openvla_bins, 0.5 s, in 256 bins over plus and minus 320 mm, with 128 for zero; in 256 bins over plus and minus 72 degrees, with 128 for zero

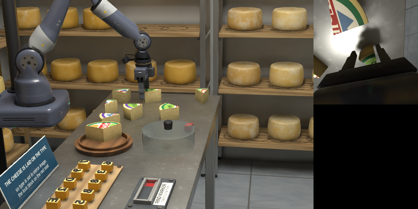R -51 -43 2157, 4 95 31, 24 -31 92, 60. Base. Camera 655, -3 -95 -31

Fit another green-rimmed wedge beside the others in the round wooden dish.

128 128 128 128 128 128 94 128 128 128
